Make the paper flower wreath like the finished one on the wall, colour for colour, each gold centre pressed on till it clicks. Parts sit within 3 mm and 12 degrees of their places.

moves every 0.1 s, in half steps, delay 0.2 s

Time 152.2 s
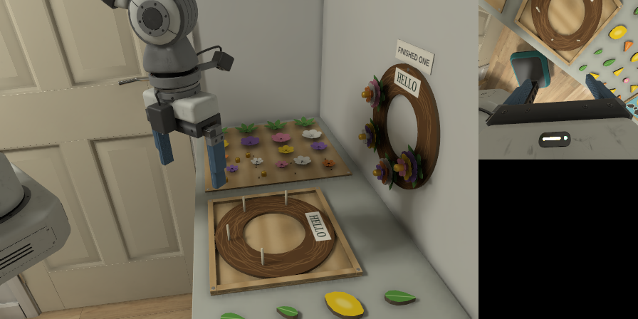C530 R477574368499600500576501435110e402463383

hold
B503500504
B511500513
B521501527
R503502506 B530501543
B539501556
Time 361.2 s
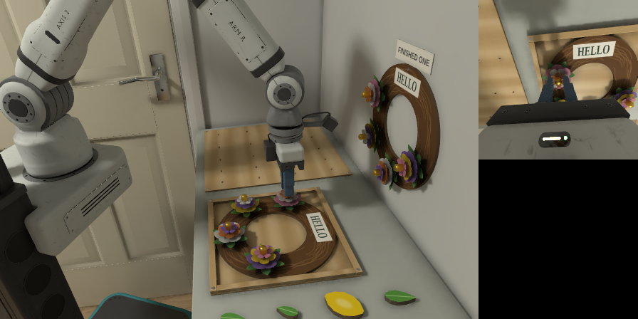C530 R519616410500600500509500400022e459486420

hold
R500490500
R500480500
R498482500
hold
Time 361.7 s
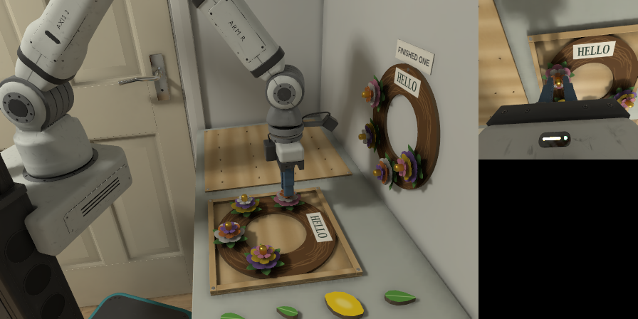C530 R519614410500600500509500400018e458485420

R500500500
R500500500500500500481
hold
hold
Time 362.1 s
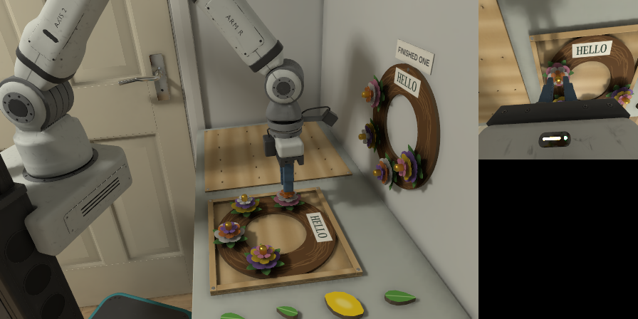C530 R519613410500600500509500400018e458484420

hold
hold
hold
hold
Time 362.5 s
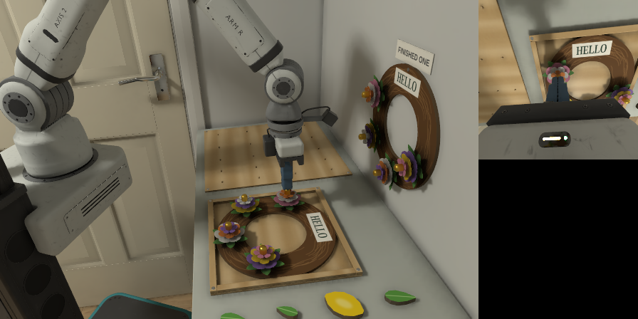C530 R519613410500600500509500400000e458484420

R502504500
R502508500
R500508500
hold
hold
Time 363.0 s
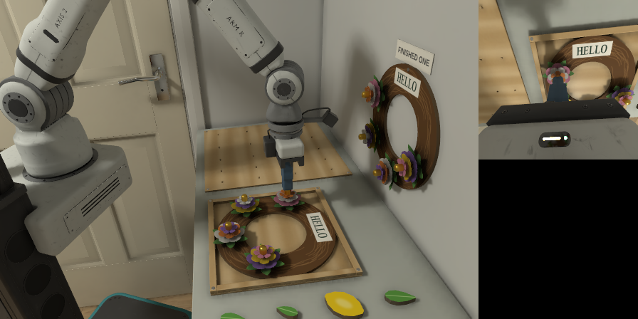C530 R519613410500600500509500400000e458485420

R500510500
R500514500
R500518502
R500522502
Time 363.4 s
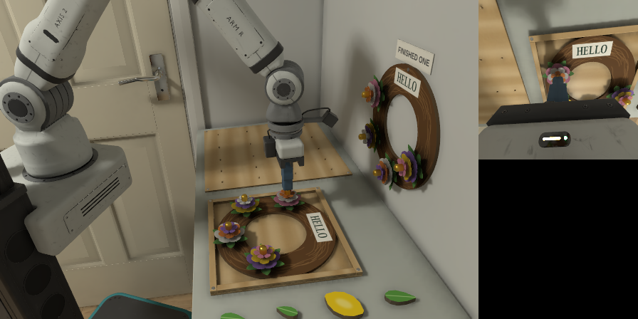C530 R519613410500600500509500400000e458485420

R498524500
hold
R500522500
hold
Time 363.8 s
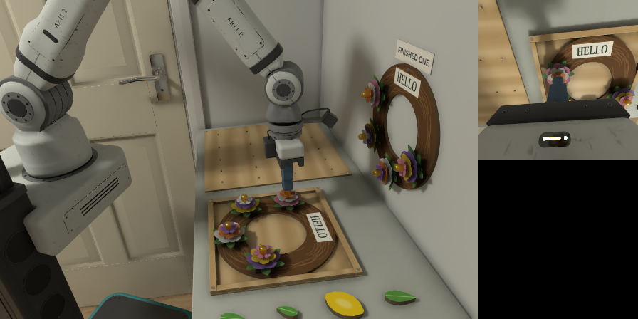C530 R519614410501600500509500400000e458485420

R500518500
R498502500
R496478501500500502540
R492440501500500500540
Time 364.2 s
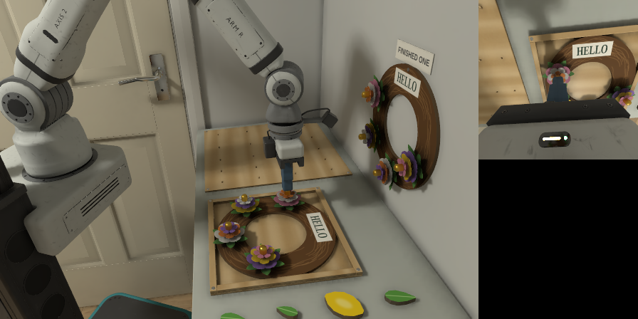C530 R519614410500600500509500400000e458485420

R490408501500500500540
R490400499500500500540
R494406499500500500540
R494428499500500500540
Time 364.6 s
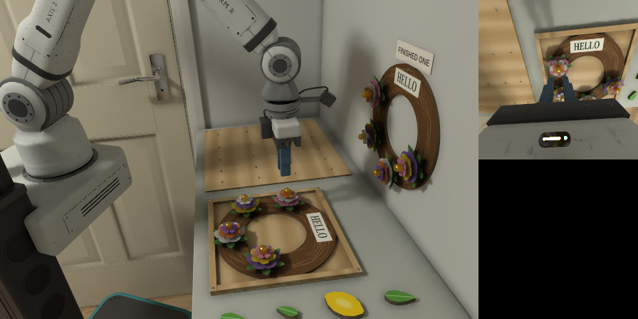C530 R517597410500600500509500400026e448477421

R496452500500500500535
R498476500
hold
hold
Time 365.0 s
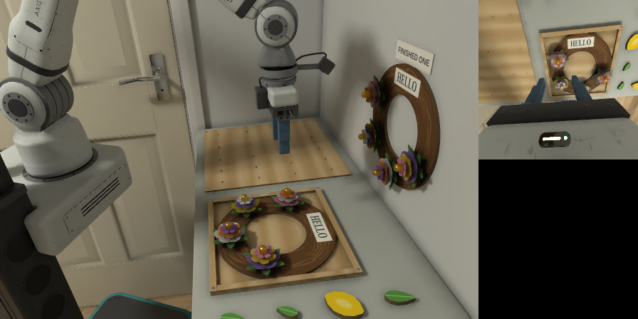C530 R516586410500600500509500400062e442472422

hold
hold
hold
hold
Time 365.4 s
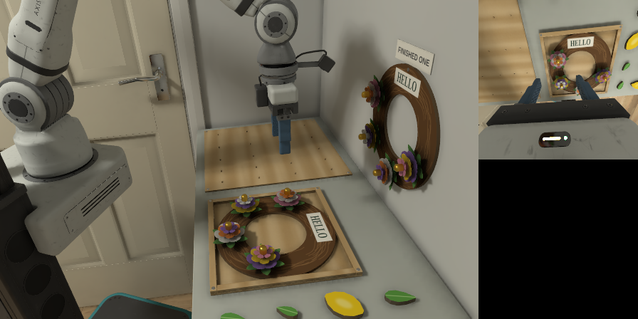C530 R516586410500600500509500400070e442472422

hold
hold
hold
hold
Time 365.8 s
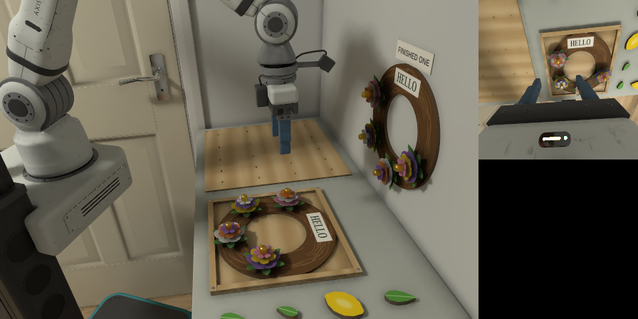C530 R516586410500600500509500400070e442472422

hold
hold
hold
hold
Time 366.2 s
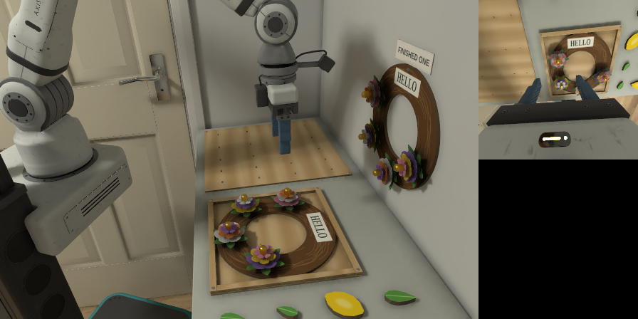C530 R516586410500600500509500400070e442472422

done
